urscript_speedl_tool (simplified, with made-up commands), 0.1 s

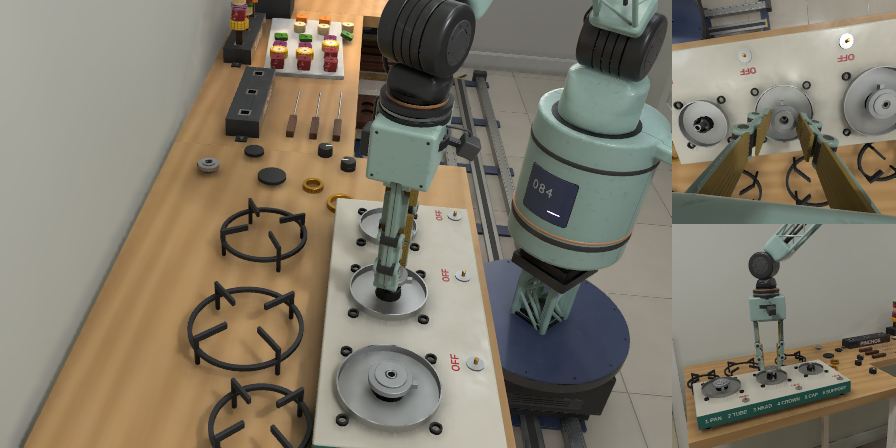R 123 624 775, 0 100 0, -32 0 -95, 46. Base. Camera 743, 4 59 81, 100 -7 0

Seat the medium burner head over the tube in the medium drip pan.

speedl(in_tool([0.002, 0.001, 0.025, 0.00, 0.00, 0.00]), a=5)
rq_move(197)
set_base([0.000, 0.000, 0.00])
